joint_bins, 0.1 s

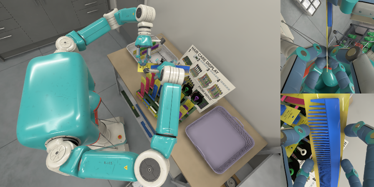R joints 100 44 -66 88 109 -58 40, 504 24 444, 22 67 -70, 82 26 51, 65, tips 0 -39 123, 39 0 123, 0 39 123, -39 0 123. L joints 83 50 -41 95 -56 83 11, 409 71 454, -18 -68 -71, 56 -66 50, 2, tips 0 8 122, 8 0 123, 0 -8 123, -8 0 123. Torso joints 510. Base. Camera 276 -353 981, 14 44 -89, 97 -23 4

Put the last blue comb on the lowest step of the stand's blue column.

127 132 128 132 128 128 128 96 128 128 128 127 128 127 128 127 127 129 128 127 129 129 129 126 130 131 127 15 128 129 128 129 128 128 128 127 128 127 128 128 128 128 128 128
